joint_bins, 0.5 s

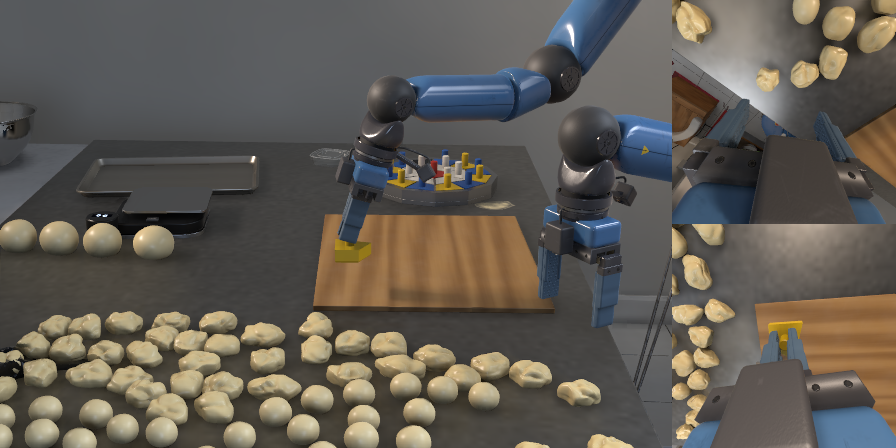R joints -1 36 59 -7 -79 25, 703 -228 110, 27 -12 -96, -40 -92 0, 13. L joints -4 27 79 0 -105 4, 591 178 122, 0 0 -100, 0 -100 0, 94. Torso joints 721. Base. Camera 1429 1077 644, -45 -83 -33, -88 47 0

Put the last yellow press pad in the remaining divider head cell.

166 79 211 144 99 73 18 128 128 128 128 128 128 255 128 128 128 128
